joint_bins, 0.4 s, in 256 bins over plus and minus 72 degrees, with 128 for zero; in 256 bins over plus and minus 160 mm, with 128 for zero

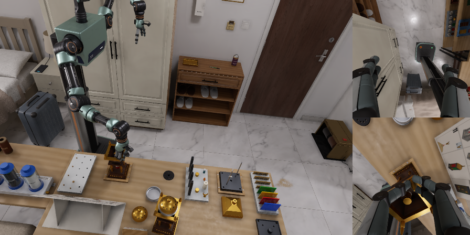R joints 27 34 61 28 -93 94, 518 -526 228, 0 -4 -100, -33 -94 4, 1, tips 0 -8 145, 12 10 145, -12 9 146. L joints 14 125 138 -55 76 -51, 312 328 581, 0 0 -100, 0 -100 0, 126, tips 0 75 145, 12 -74 147, -12 -74 147. Torso joints 943. Base. Camera 938 -1327 1377, -12 73 -67, 97 24 9

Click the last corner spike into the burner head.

129 127 124 127 131 127 1 128 128 128 128 129 129 128 128 128 126 131 127 130 125 126 255 128 128 128 128 128 128 128 128 128 128 128 128 128
